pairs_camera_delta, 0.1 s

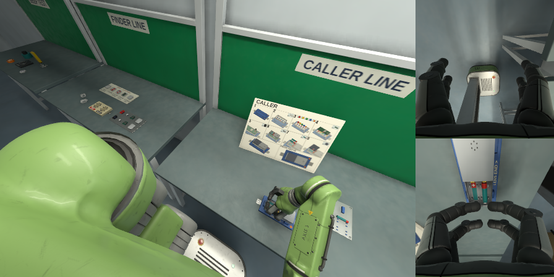R 272 281 640, -20 50 84, -53 67 -52, 10, tips 18 -13 128, 18 12 128, -18 12 130, -18 -12 130. L -492 203 673, 0 63 78, 61 -62 50, 126, tips 18 74 147, 18 -74 147, -18 -74 147, -18 74 147. Base. Camera 749, 0 -62 -78

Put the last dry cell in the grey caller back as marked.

R: position x=-1 y=-5 z=-6 rotation rx=+0.0 ry=-0.1 rz=+0.1 grip=+3 thumb thumb_x=+0 thumb_y=-1 thumb_z=+2 index index_x=+0 index_y=+2 index_z=+3 middle middle_x=+0 middle_y=+2 middle_z=+0 ring ring_x=+0 ring_y=-2 ring_z=+0 | L: position x=+0 y=+0 z=+0 rotation rx=+0.1 ry=+0.0 rz=+0.0 | base forward=+0 left=+0 turn_left=+0.0
